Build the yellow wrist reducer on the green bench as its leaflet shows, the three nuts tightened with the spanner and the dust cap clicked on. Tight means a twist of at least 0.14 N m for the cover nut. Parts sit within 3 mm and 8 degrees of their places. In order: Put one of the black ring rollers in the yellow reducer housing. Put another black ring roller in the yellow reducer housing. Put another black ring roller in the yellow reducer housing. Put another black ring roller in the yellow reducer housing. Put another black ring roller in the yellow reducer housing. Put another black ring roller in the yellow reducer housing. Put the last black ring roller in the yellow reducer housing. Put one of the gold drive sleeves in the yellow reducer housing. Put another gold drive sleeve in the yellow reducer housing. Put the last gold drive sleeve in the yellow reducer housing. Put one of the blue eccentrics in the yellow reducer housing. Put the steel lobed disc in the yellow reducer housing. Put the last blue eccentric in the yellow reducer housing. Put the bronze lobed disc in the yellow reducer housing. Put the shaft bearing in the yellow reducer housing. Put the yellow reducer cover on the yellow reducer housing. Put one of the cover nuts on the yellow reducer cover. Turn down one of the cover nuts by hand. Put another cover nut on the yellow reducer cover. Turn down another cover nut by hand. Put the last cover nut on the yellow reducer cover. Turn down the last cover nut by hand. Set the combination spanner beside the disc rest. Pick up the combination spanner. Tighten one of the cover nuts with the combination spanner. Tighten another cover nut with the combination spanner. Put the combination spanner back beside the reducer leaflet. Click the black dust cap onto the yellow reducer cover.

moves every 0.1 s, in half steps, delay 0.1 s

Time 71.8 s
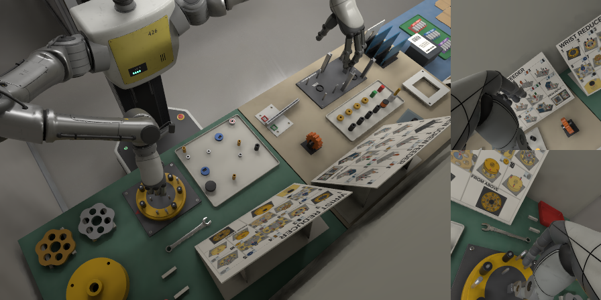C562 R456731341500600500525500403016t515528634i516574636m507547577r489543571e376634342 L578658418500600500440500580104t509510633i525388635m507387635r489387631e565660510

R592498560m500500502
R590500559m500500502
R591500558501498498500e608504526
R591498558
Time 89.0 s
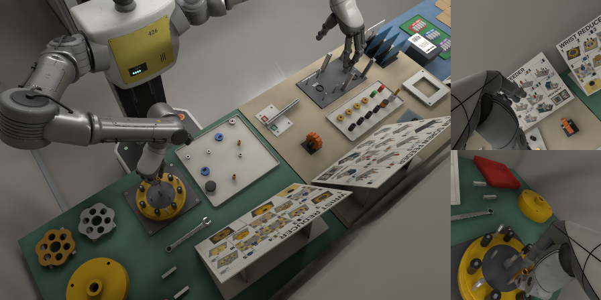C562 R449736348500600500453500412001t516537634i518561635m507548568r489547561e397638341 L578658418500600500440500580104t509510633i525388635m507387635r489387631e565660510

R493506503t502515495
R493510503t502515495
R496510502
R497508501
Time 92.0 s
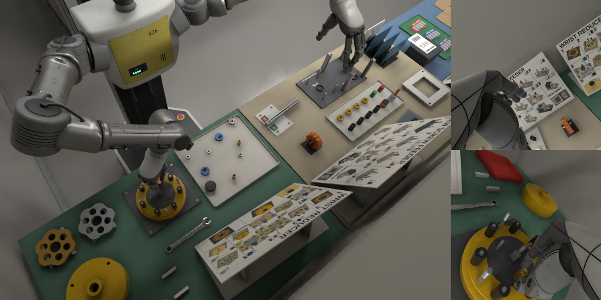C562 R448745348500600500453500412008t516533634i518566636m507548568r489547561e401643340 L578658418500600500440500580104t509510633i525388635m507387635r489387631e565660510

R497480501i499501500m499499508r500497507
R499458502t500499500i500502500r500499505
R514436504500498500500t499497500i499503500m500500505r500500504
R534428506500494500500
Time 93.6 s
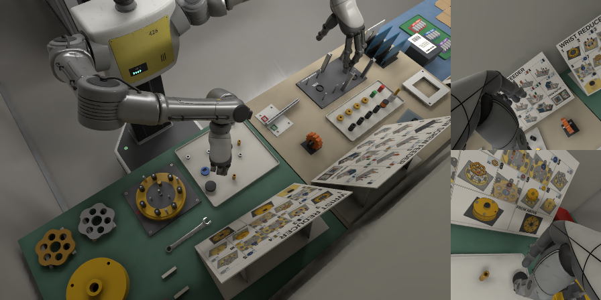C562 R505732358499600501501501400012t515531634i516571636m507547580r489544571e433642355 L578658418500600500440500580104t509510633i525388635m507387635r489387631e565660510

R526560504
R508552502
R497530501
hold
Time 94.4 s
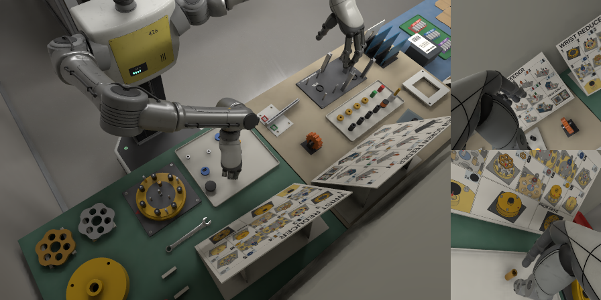C562 R512744360500600500504500400012t515531634i516571636m507547580r489544571e441651357 L578658418500600500440500580104t509510633i525388635m507387635r489387631e565660510

R507538492
R502532497
R497520501
hold
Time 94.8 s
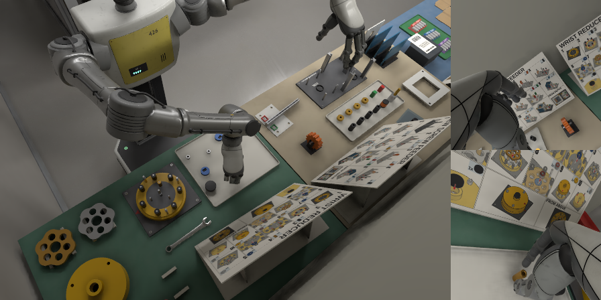C562 R513751358499600500504500400012t515531634i516571636m507547580r489544571e443656357 L578658418500600500440500580104t509510633i525388635m507387635r489387631e565660510

hold
Rt500502500i500497500
Rt501506500i501494500
Ri501494500
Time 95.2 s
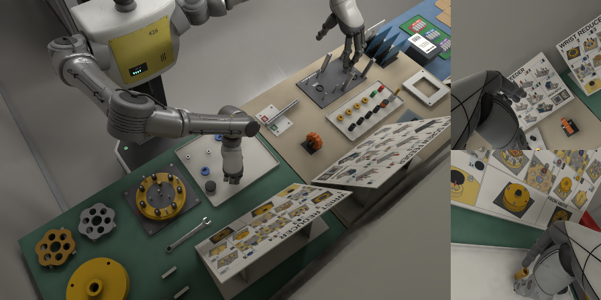C562 R513752358500600500504500400011t515531634i516570636m507547580r489544571e443656357 L578658418500600500440500580104t509510633i525388635m507387635r489387631e565660510

Rt501505500i501493500
Rt501504500i501494500
Rt501504500
Rt501505499i501494498
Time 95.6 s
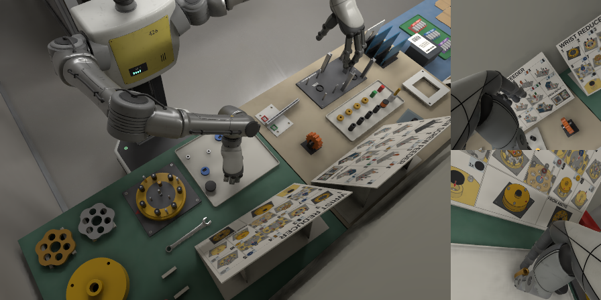C562 R513752358500600500504500400002t516537635i517563636m507547580r489544571e443656357 L578658418500600500440500580104t509510633i525388635m507387635r489387631e565660510

Rt501510496i501489495m500500497r500500497
R497496501t501515495i502485494
R497480501t501515495m500500496r500500497
R497460501t501515495m500500497r500500497
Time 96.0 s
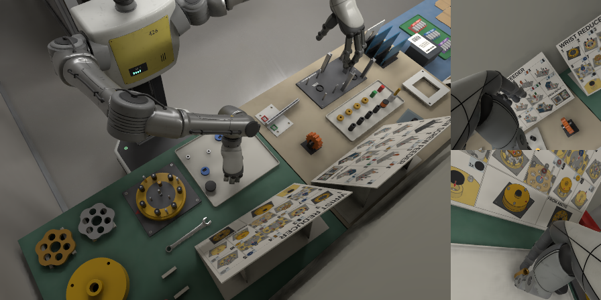C562 R513752358500600500504500400000t516537634i517561635m507547577r489544568e443655357 L578658418500600500440500580104t509510633i525388635m507387635r489387631e565660510

R496434500t501515495m500500497r500500497
R489418498t501515495m500500497r500500497
R470416489500504500500t501514495m500500497r500501497
R445430479500508500500t501514495m500500497r500501497
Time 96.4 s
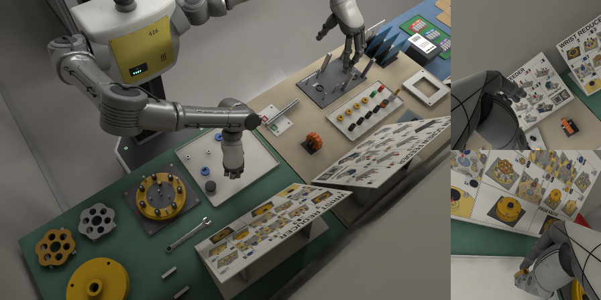C562 R512738358500600500504500400000t516538634i517561635m507547573r489544565e437646356 L578658418500600500440500580104t509510633i525388635m507387635r489387631e565660510

R421456469500514500500t501514495m500500497r500501497
R408480463502518501500t501514496m500500497
R402496462502520501500t501514496m500501497r500501498e436484471
R400500461502520501500t501514496e435486472
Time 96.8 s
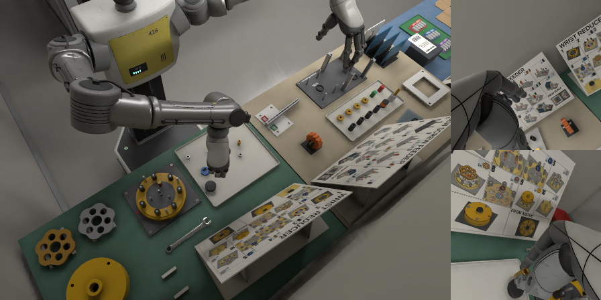C562 R496730351501600500494500400000t516538634i517561635m507547570r489545561e423639350 L578658418500600500440500580104t509510633i525388635m507387635r489387631e565660510

R402500462501520503500t501514495r500501499
R402500462501518503500t501514495
R400502461499518502500t501514495r500501500
R402502462500518500500t501514495
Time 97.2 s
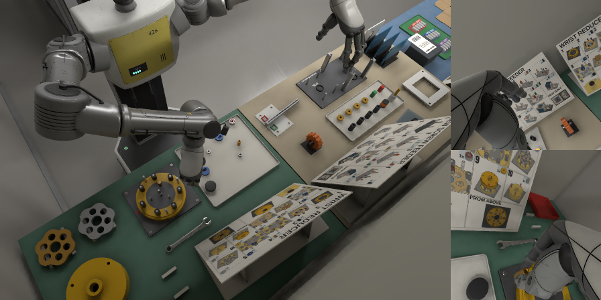C562 R476730343501600500481500402001t516538634i517561635m507548568r489546560e407637344 L578658418500600500440500580104t509510633i525388635m507387635r489387631e565660510

R410510464502518501500t501514495
R423518470501516503500t501514496
R450530482499510502500t501514496
R478534494t501514496e504516493
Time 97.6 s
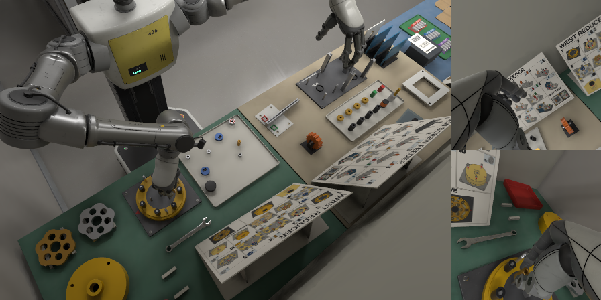C562 R461732336501600501470501405001t516538634i517561635m507548568r489547560e396638341 L578658418500600500440500580104t509510633i525388635m507387635r489387631e565660510

R494524499t501514495e513510498
Rt501514495
Rt501514495
Rt501514495
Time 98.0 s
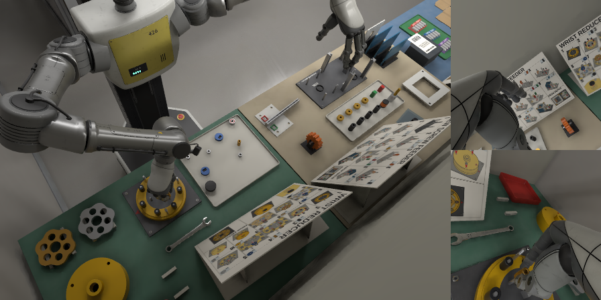C562 R458737335500600500469500405001t516538634i517561635m507548568r489547560e396640341 L578658418500600500440500580104t509510633i525388635m507387635r489387631e565660510

Rt501514495
Rt501514496
R496502502t501514496
R495506504t501514496
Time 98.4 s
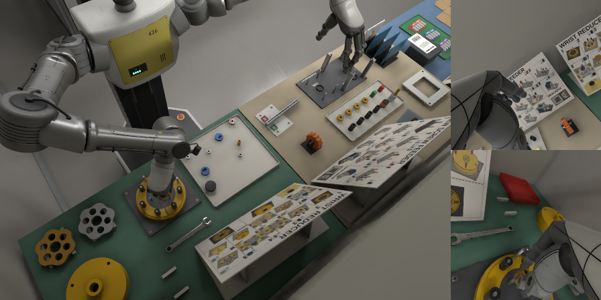C562 R458737335500600500469500405001t516538634i517561635m507548568r489547560e396640341 L578658418500600500440500580104t509510633i525388635m507387635r489387631e565660510

R495508504t501514495
R496510502t501514495
R496510502t501514495
R497510501t501514495
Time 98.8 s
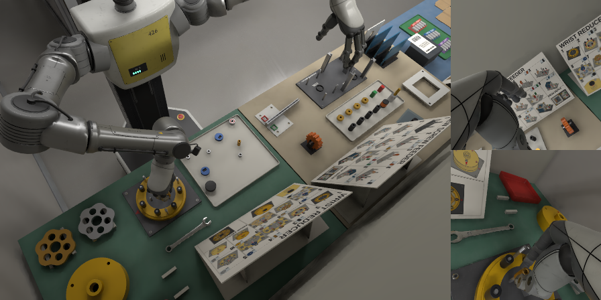C562 R458739336500600500469500405001t516538634i517561635m507548568r489547560e397640340 L578658418500600500440500580104t509510633i525388635m507387635r489387631e565660510

R499510502t501514496
R499510502t501514496
R497510501t501514496
R497510501t501514495
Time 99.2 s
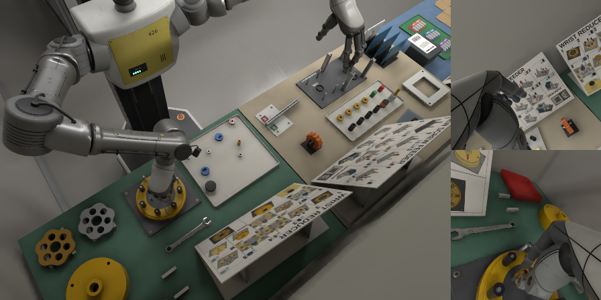C562 R458741336500600500469500405001t516538634i517561636m507548568r489547560e398642340 L578658418500600500440500580104t509510633i525388635m507387635r489387631e565660510

R497510501t501514495
R497510501t501514495
R497512501t501514495
R499510502t501514496
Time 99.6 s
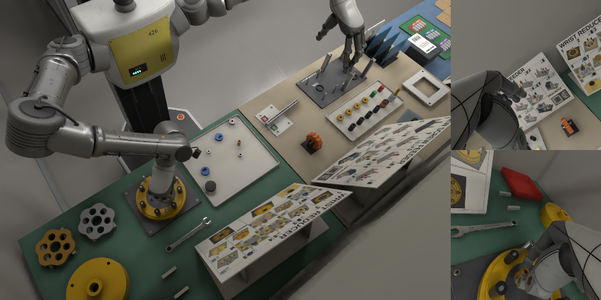C562 R458743336500600500469500405001t517538634i517561636m507548568r489547560e399643339 L578658418500600500440500580104t509510633i525388635m507387635r489387631e565660510

R499508502t501514496
Rt501514496
Rt501514495
Rt501514495
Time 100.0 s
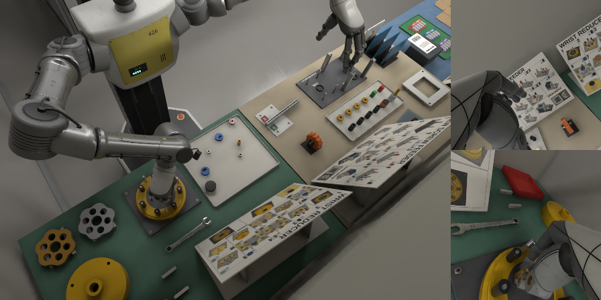C562 R458745336500600500469500405001t517538634i517562636m507548568r489547560e400645339 L578658418500600500440500580104t509510633i525388635m507387635r489387631e565660510

Rt501514495
Rt500507498i501493498
Rt500500501i500499500
Rt500499500i500501500
hold
Rt500499499i500500499
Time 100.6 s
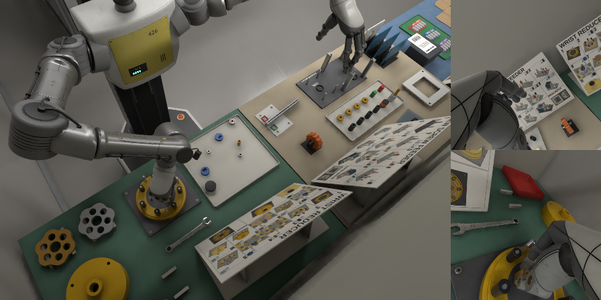C562 R458745336500600500469500405003t516537635i517563636m507548568r489547560e400645339 L578658418500600500440500580104t509510633i525388635m507387635r489387631e565660510

Ri500501500
Rt499496500i499504500
hold
Rt500498500m500500502r500499502
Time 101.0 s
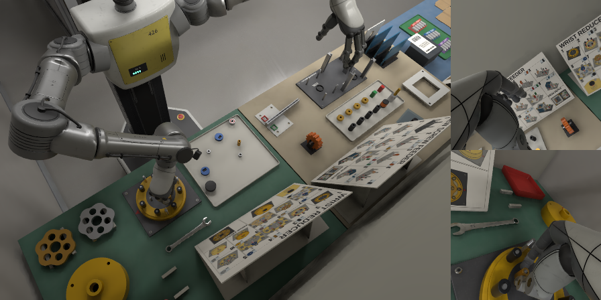C562 R458745336500600500469500405005t516535634i517565636m507548568r489547560e400645339 L578658418500600500440500580104t509510633i525388635m507387635r489387631e565660510

Rm500500504r500498506
R497488501m500499504r500497507
R497470501m500499508r500498507
R501448505r500499505
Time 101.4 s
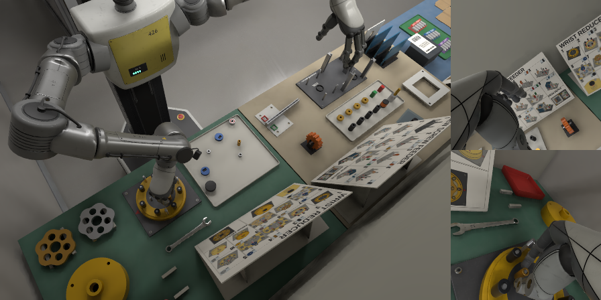C562 R458745336500600500469500405009t516533634i516568636m507548571r489544566e399644339 L578658418500600500440500580104t509510633i525388635m507387635r489387631e565660510

R509428512m500501504
R526434530500496500500t500497500i500503499m499500502
R551460552500486500500m499500502r500500501e545476522
R567486566502480501500i500502500e570488524
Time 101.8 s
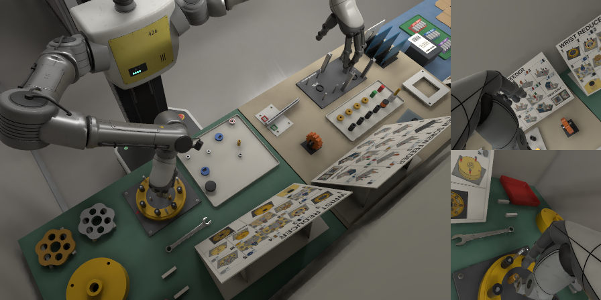C562 R461732339501600500470500405009t516533634i516568636m507547578r489543571e398637342 L578658418500600500440500580104t509510633i525388635m507387635r489387631e565660510

R573496572502478501500m500500502
R573498572500480500500m500500501
R572498574498480499500
R571498576501480498500
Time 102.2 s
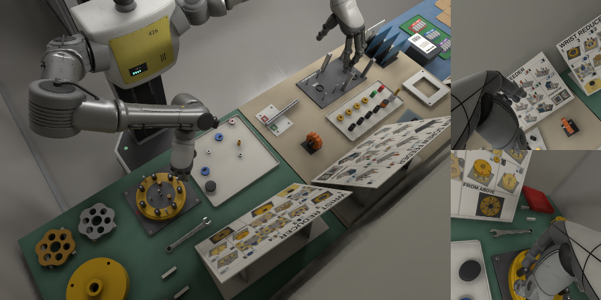C562 R476731353500600500484500401012t515530634i517571636m507547580r489543571e413636348 L579658418500600500440500580104t509510633i525388635m507387635r489387631e565660510

R572498574501480498500
R572498574501480498500
R572498574501480498500e571506545
R572498574501482498500
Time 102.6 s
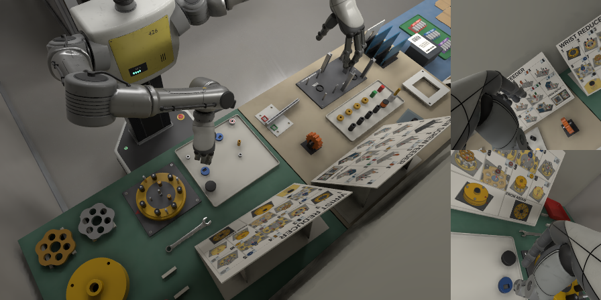C562 R494730371499600500500500400012t515530634i517571636m507547580r489543571e433637358 L578658418500600500440500580104t509510633i525388635m507387635r489387631e565660510

R572498574499482497500
R568502569499480497500
R566508565501476498500
R554524554501480498500
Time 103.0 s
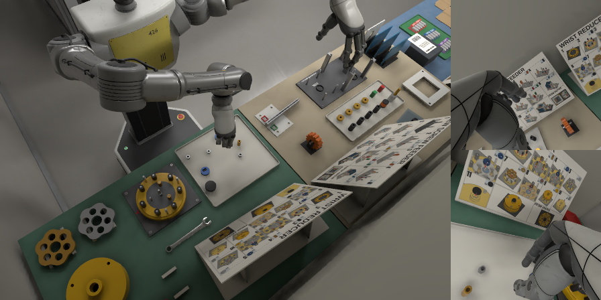C562 R507731385500600500512500401012t515530634i517571636m507547580r489543571e443639366 L578658418500600500440500580104t509510633i525388635m507387635r489387631e565660510

R539546540
R520556524
R508552510
R499536502
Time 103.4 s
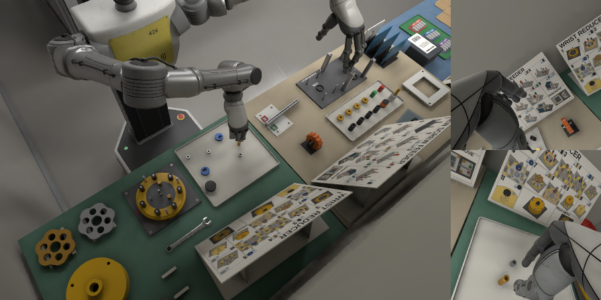C562 R517739394499600500521500402012t515530634i517571636m507547580r489543571e452646372 L578658418500600500440500580104t509510633i525388635m507387635r489387631e565660510

R496516500
hold
R497498501
hold
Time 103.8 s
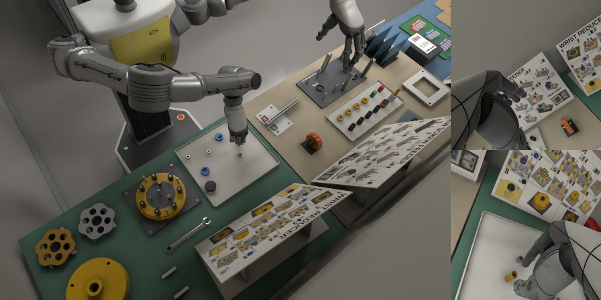C562 R517744394500600500521500402012t515530634i517571636m507547580r489543571e454649373 L578658418500600500440500580104t509510633i525388635m507387635r489387631e565660510

R500506500
R504520498
R507532497
R503536499
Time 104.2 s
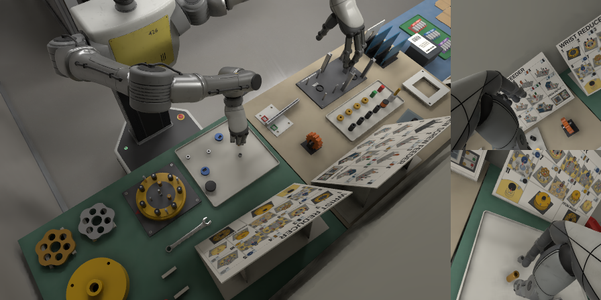C562 R518747394500600500521500402012t515530634i517571636m507547580r489543571e455652373 L578658418500600500440500580104t509510633i525388635m507387635r489387631e565660510

R497528501
R497512501498498499500
hold
R497498501500500500500
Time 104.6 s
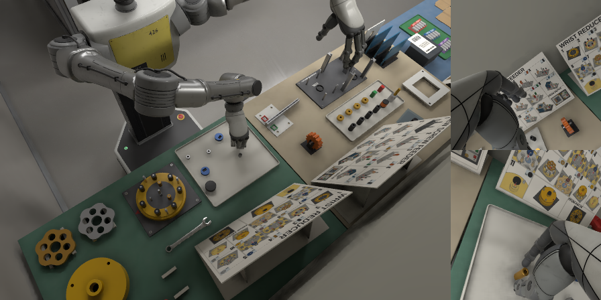C562 R518752394500600500521500402012t515530634i517571636m507547580r489543571e457654373 L578658418500600500440500580104t509510633i525388635m507387635r489387631e565660510

Rt500502501i500496500
Rt500504501i500495500
Rt501505500i501494500
Rt501506500i500494500
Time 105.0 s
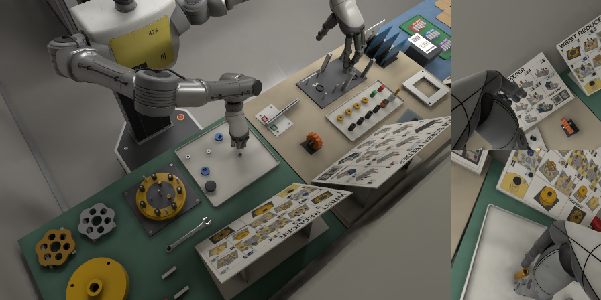C562 R518752394500600500521500402009t515532635i517568636m507547580r489543571e457654373 L578658418500600500440500580104t509510633i525388635m507387635r489387631e565660510

Rt501506500i500494500
Rt501505500i501494500
Rt500503499i500496499
Rt501508497i502491496m500500498r500500498
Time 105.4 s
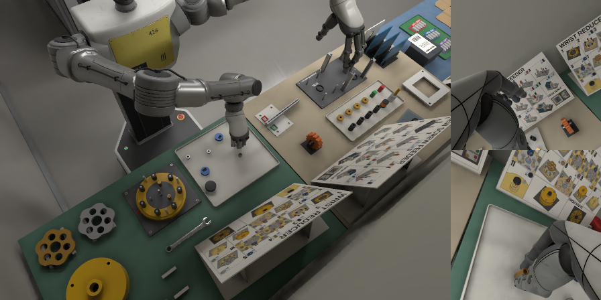C562 R518752394500600500521500402002t516537635i517563637m506547580r489543571e457654373 L578658418500600500440500580104t509510633i525388635m507387635r489387631e565660510

Rt501514495i502486494m500500496r500500497
Rt501515495i502486495r500500497
R497488501t501515495i502486495m500500497r500500497
R497470501t501515495m500500497r500500497
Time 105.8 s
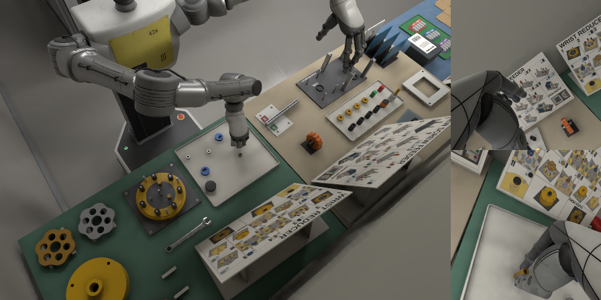C562 R518752394500600500521500402000t516538634i517561635m507547577r489543568e457654373 L578658418500600500440500580104t509510633i525388635m507387635r489387631e565660510

R496444500t501515495m500500497r500500497
R494420499t501514495m500500497r500501497
R479412488t501514495m500500497r500501497
R459420471500502500500t501514496m500500497r500501497
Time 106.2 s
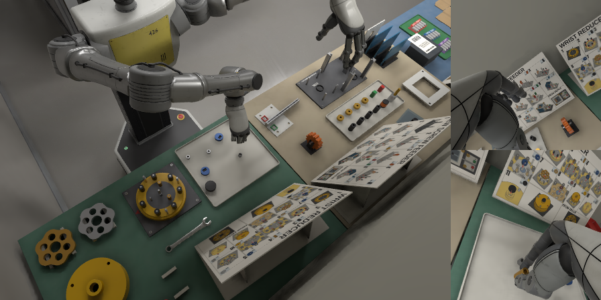C562 R518742393500600500521500402000t516538634i517561636m507548574r489544565e453648373 L578658418500600500440500580104t509510633i525388635m507387635r489387631e565660510

R437444453500504500500t501514496m500500497r500501497
R424474440499506502500t501514496m500500497e436468454
R416492435499506502500t501515495m500500497r500501499
R414498434499506502500t501515495m500501498r500501499
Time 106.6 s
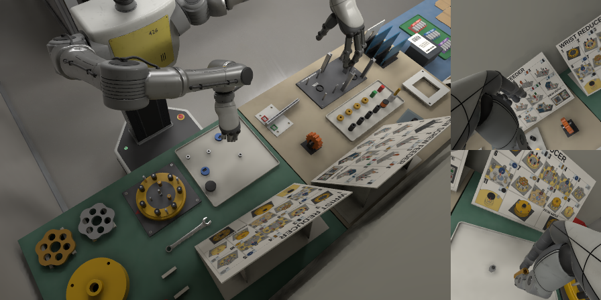C562 R505730383500600500518500402001t516538634i517561636m507548569r489545561e437636362 L578658418500600500440500580104t509510633i525388635m507387635r489387631e565660510

R414500434502506501500t501515495
R414500434502508501500t501514495
R414500434499508502500t501514495
R413500436499506502500t501514495
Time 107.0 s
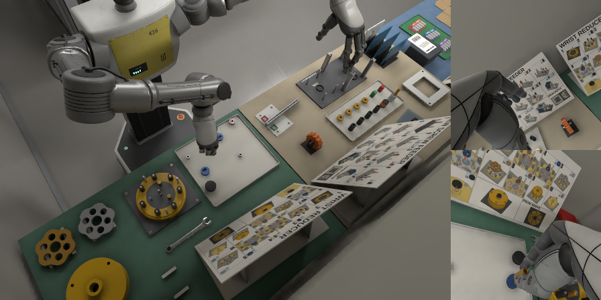C562 R490730371501600500515500401001t516538634i517561636m507549568r489546560e424635354 L578658418500600500440500580104t509510633i525388635m507387635r489387631e565660510

R414498437499506502500t501514496e415492467
R413498436499506502500t501514496e412494472
R416498435499506502500t501514496e408498475
R416498435500506500500t501515495e402504476
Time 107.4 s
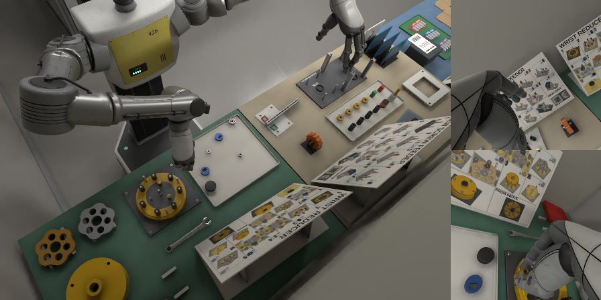C562 R470730355500600500510500400001t516538634i517561636m507549568r489546560e400633345 L578658418500600500440500580104t509510633i525388635m507387635r489387631e565660510

R416498435500506500500t501515495e402506480
R414498437499506502500t501515495e402508485
R418504439499506502500t501514495e407512491
R424510445499506502500t501514495e417516494
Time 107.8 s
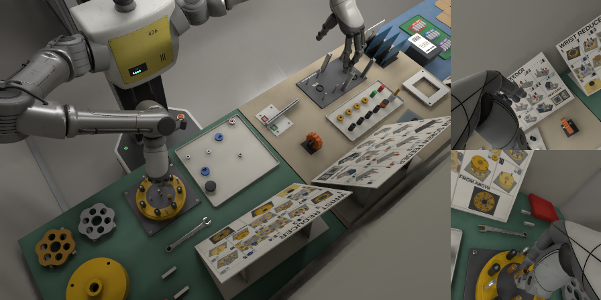C562 R455730343500600500506500400001t516538634i517561636m507549568r489546560e384634342 L578658418500600500440500580104t509510633i525388635m507387635r489387631e565660510

R443522459t501514495e443518494
R469534479500502500500t501514496e482520491
R488532493t501514496
Rt501514496
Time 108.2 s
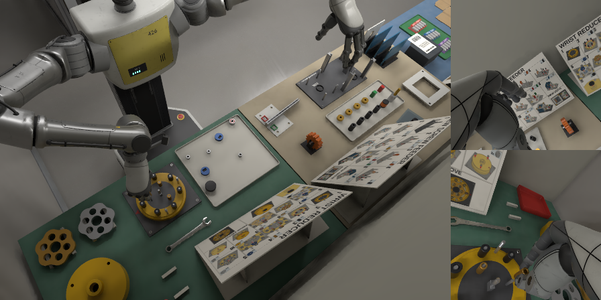C562 R443735334500600500504500400001t516538634i517561636m507549568r489546560e372638340 L578658418500600500440500580104t509510633i525388635m507387635r489387631e565660510

R499502502t501515495
Rt501515495
Rt501514495
R497500501t501514495
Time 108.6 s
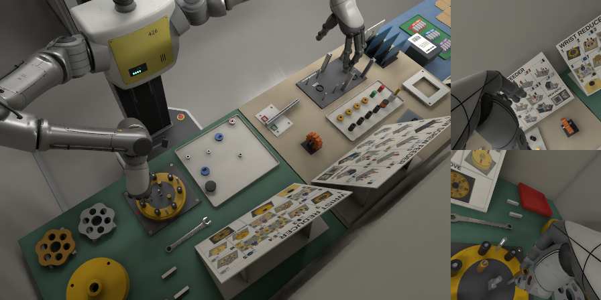C562 R443736334500600500504500400001t516538634i517561636m507549568r489546560e372638340 L578658418500600500440500580104t509510633i525388635m507387635r489387631e565660510

R496504502t501514495
R496508502t501514496
R496510502t501514496
R499510502t501514496
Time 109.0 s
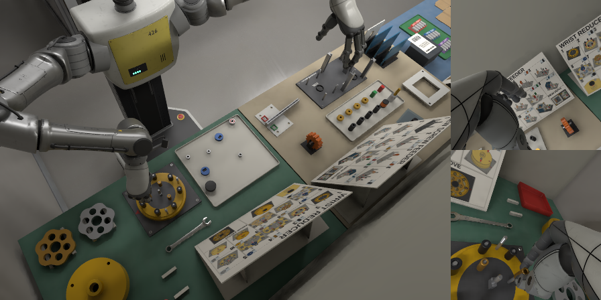C562 R443737334500600500503500400001t516538634i517561636m507549568r489546560e372639340 L578658418500600500440500580104t509510633i525388635m507387635r489387631e565660510

R499508502t501515495
R497508501t501514495
R497508501t501514495
R497510501t501514495
